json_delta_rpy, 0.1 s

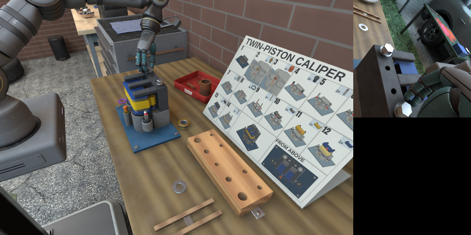R 486 52 179, 0 0 -100, -80 -60 0, 29, tips 13 19 104, 20 59 105, 5 60 105. Base. Camera 305 -563 457, 32 72 -62, 90 -43 -3

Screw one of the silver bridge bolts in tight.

{"arm": {"position": {"x": 0.2, "y": -0.4, "z": -0.5}, "rotation": {"roll": 0.0, "pitch": 0.0, "yaw": 5.0}, "grip": 0.36}}
